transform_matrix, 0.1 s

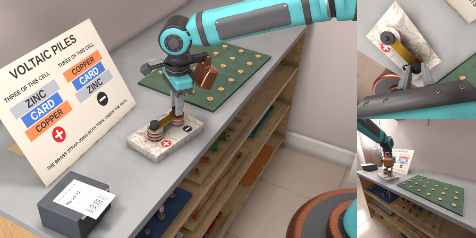R 564 371 80, 0 0 -100, 94 -34 0, 24. Camera -182 1039 775, 60 -54 -59, -67 -75 1
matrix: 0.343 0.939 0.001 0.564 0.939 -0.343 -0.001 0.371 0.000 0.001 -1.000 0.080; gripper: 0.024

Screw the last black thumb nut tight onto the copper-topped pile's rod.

matrix: 0.441 0.897 0.000 0.565 0.897 -0.441 -0.002 0.371 -0.002 0.001 -1.000 0.080; gripper: 0.000
